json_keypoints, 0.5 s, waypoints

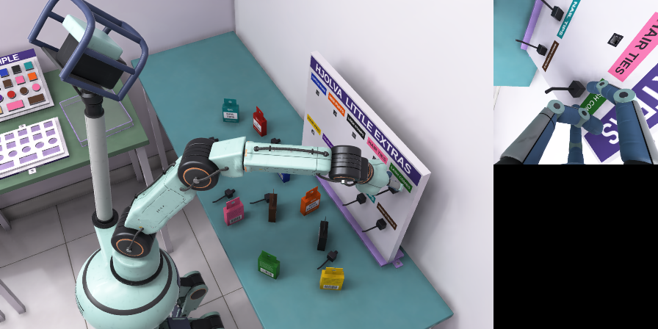R 625 -265 1191, 67 4 -74, 74 4 67, 40, tips 0 28 103, 25 14 147, -24 14 147. Base. Camera -35 -839 2231, 26 59 -76, 91 -42 -2
{"arm": {"points": [544.3, -270.0, 1280.1, 602.1, -265.8, 1170.7, 646.9, -263.7, 1211.1], "thumb": [0.0, 28.2, 102.7], "index": [24.8, 13.5, 147.0], "middle": [-24.4, 13.9, 147.0]}, "base": [0.0, 0.0, 0.000]}

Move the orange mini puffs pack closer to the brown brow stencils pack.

{"arm": {"points": [542.9, -236.6, 1259.4, 571.7, -216.6, 1140.7, 615.0, -187.7, 1171.4], "index": [24.9, 13.7, 147.2], "middle": [-24.6, 13.4, 147.5]}, "base": [0.2, 0.0, 0.000]}
